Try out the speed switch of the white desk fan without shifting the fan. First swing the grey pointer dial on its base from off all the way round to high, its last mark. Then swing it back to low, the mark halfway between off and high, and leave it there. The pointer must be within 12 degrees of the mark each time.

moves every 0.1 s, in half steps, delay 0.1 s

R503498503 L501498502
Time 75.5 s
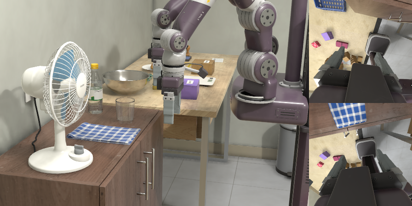C516 R502612690500600500525500597094e560522711 L510620604501600501525499597094e554512624

R507498508 L497500503498496507500
R510498515 L490506506493492517460
R517496525 L478512511490486528460
R520494535 L465514517489482536484
R523494541 L454516524491480542500
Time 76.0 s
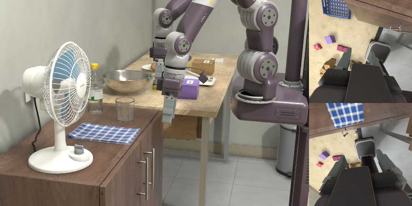C516 R505612694500600500525500597094e561521713 L506622605486599495517508598048e556512625

R523494541 L447518527493478546500
R519494534 L441518536498478547500
R515494527 L433518545505480549500
R512496516 L427518550508480546500
L419518557514480546500
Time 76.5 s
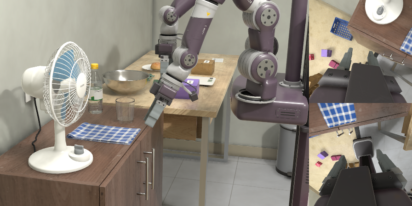C516 R509611703500600500525500597094e566518717 L490628614449585486492511599048e551516628

L412520560517478544500
L403522563520478541500
L398528562517474535500
L395530556512470526500
L401532544503466519500
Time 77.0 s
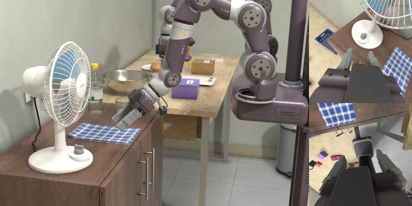C516 R510611703500600500525500597094e567517718 L463635629426565481468490594048e532531637

L409534529494460511500
L427532513488458505500
L452524499484464500500
L475516493485474498500
L486510491489480499500
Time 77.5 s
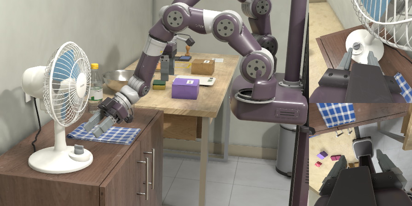C516 R509611703500600500525500597094e567517718 L443644633434557451438496578048e516549652

L493506492492488499500
L499502496494494500500
L502500499
L500498500
hold
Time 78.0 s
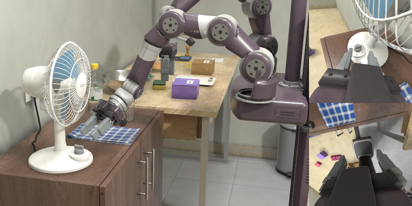C516 R510611703500600500525500597094e567517718 L442645632439554443432500573048e512554655

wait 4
R504498502 L504496502
hold
L503496500
hold
R501498502
L500500497500498500500
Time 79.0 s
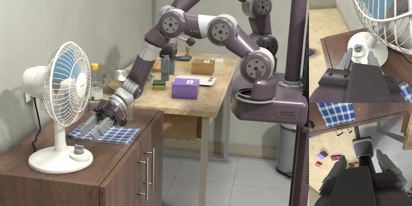C516 R510611703500600500525500597094e567517718 L442645632439554443432500573048e512554655

L495508485500490500500
R503498500 L488518474500484500500
L481524466501484502500
L477524464501490502500
L479520470500496500500
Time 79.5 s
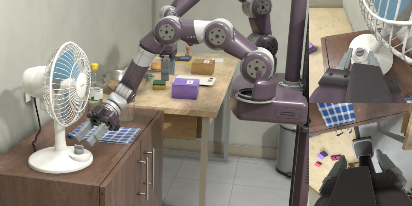C516 R510611703500600500525500597094e567517718 L438649626445555437424500565048e509559654

L484516479
L491510487
L495504494
hold
L502498499
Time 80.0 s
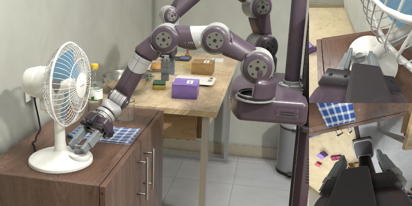C516 R510611703500600500525500597094e567517718 L435653621446555436424500565048e506565651

L503496500500500500471
hold
hold
hold
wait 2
L503498500500508500500
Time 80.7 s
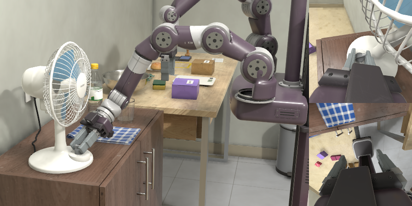C516 R510611703500600500525500597094e567517718 L434653621446555436424500565031e506565650

L503498500498518501500
L502498499498526501500
L502496499500534500500
L500498500500536500500
L502496499500536500500
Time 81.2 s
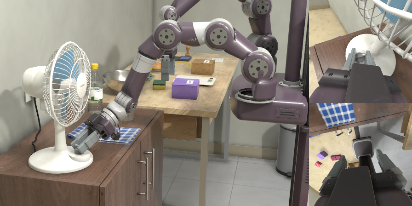C516 R510611703500600500525500597094e567517718 L434653622432554451441500581031e508562646

L500496500500536500500
L500496500499536498500
L500496500499538498500
L500496500499538498500
L502496499499536498500
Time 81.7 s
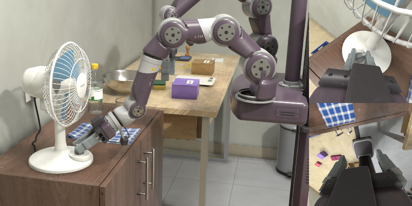C516 R510611703500600500525500597094e567517718 L434653623419554479474499597031e511559636

L500496500498536501500
L500496500498538501500
L500496500498538501500
L500496500497536500500
L500498500497536500500
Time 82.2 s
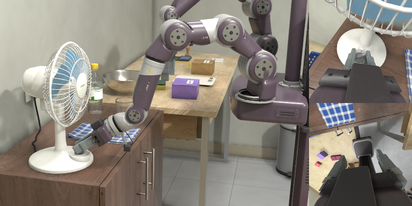C516 R510611703500600500525500597094e567517718 L434653624417554510511499599031e512559624

L500498500498536501500
L500498500498536501500
L500498500498536501500
L500498500497536503500
L500498500498536504500
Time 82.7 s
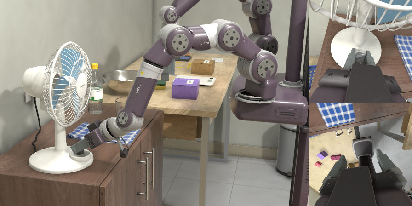C516 R510611703500600500525500597094e567517718 L434653625426555538545499589031e511561614

L501498502498538504500
L500498500498536501500
L500498500498536501500
L501498502500536503500
L501498502500536503500
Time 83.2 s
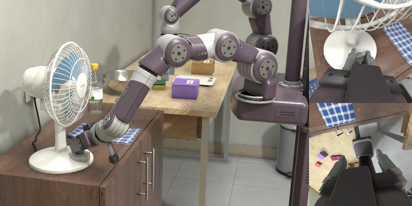C516 R510611703500600500525500597094e567517718 L434653626444555562574499567031e509568607

L503498500500538503500
L503498500500536503500
L503498500500532503500
L503498500500528503500
L503498500500520503500
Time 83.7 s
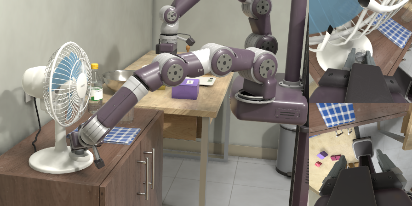C516 R510611703500600500525500597094e567517718 L435653626469555578593499538031e507581603

L503498500500512503500
hold
hold
hold
hold
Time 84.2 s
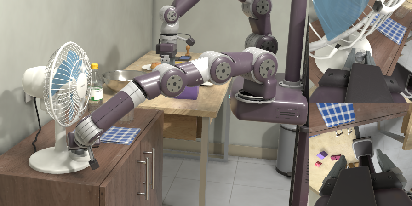C516 R510611703500600500525500597094e567517718 L435653626475555580595499530031e506590603

hold
hold
hold
hold
L500498500500494503500
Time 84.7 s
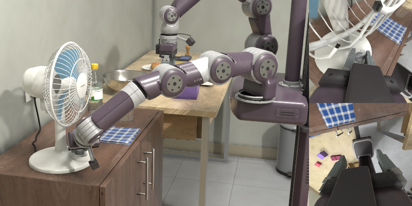C516 R510611703500600500525500597094e567517718 L435653626475555580595499530031e506590603

L500498500500484503500
L500498500500474503500
L500498500500468503500
L499498498498464501500
L499496498498464501500
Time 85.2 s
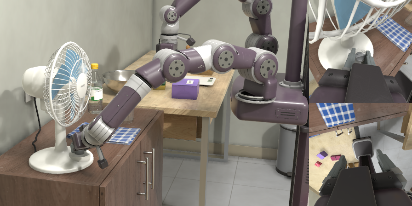C516 R510611703500600500525500597094e567517718 L435653626458553573586500550031e507578604

L497496500497464500500
L497496500499466498500
L497496500499466498500
L497496500499464498500
L497496500499466498500
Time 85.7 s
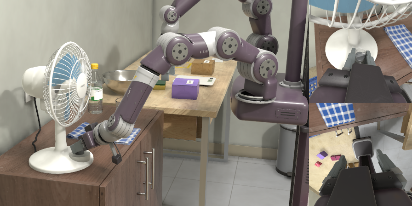C516 R510611703500600500525500597094e567517718 L434653625435553554564500577031e510567607

L497496500500466500500
L496494501500466500500
L497494503499466498500
L497494503499468498500
L497496503500474500500
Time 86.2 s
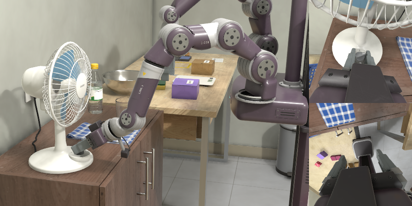C516 R510611703500600500525500597094e567517718 L434653624421554529534500594031e512561615

L498494501500482500500
L500496503500490500500
L500496503500496500500
hold
hold
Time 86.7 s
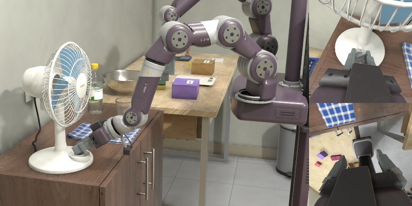C516 R510611703500600500525500597094e567517718 L434653623418554518522500598031e512560620

hold
L500496503500500500514
hold
hold
hold
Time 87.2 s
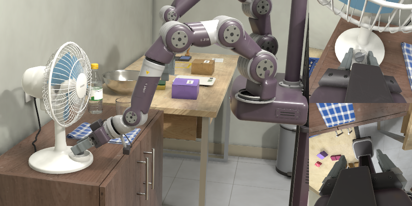C516 R510611703500600500525500597094e567517718 L434653624418554518522500598045e512560620

L504494502500500500540
L517486498500500500540
L534476494500500500519
Re497502500 L556460488e522452489
L573450487
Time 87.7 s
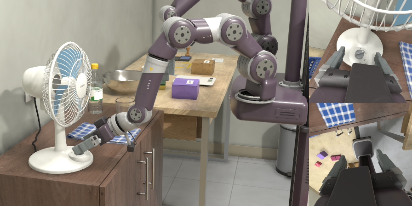C516 R510611703500600500525500597094e567517718 L439650623418554518522500598094e514556619

L582446484
L583446483
L569454488
L549468492
L524482497
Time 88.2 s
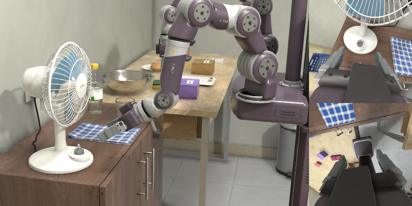C516 R510611703500600500525500597094e567517718 L458637618418554518521500598094e526540615

L508494501
hold
hold
hold
hold
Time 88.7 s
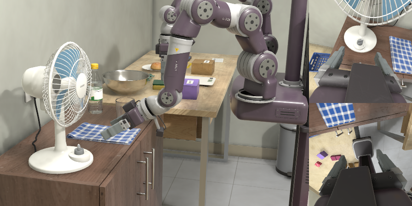C516 R510611703500600500525500597094e567517718 L460636618418554518522500598094e528538615

hold
hold
hold
hold
hold
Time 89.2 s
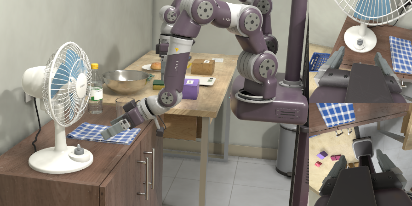C516 R510611703500600500525500597094e567517718 L460636618418554518522500598094e528538615

hold
hold
hold
hold
hold
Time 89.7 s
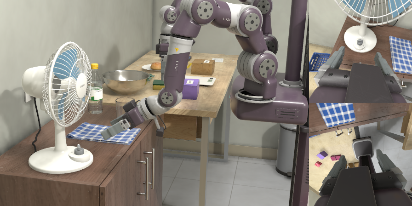C516 R510611703500600500525500597094e567517718 L460636618418554518522500598094e528538615

hold
hold
hold
hold
hold
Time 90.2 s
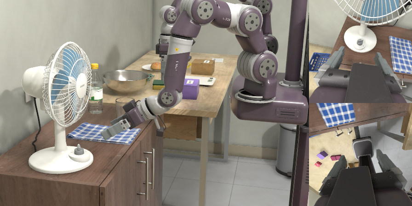C516 R510611703500600500525500597094e567517718 L460636618418554518522500598094e528538615

hold
hold
hold
hold
hold
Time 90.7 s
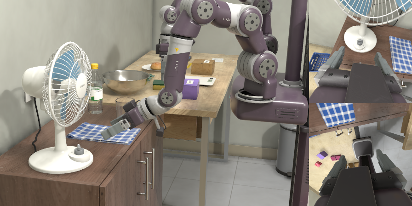C516 R510611703500600500525500597094e567517718 L460636618418554518522500598094e528538615

hold
hold
hold
hold
hold
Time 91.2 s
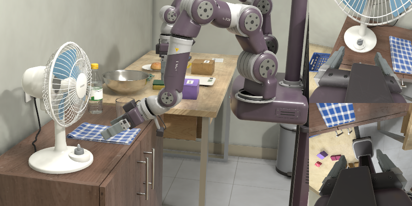C516 R510611703500600500525500597094e567517718 L460636618418554518522500598094e528538615

done
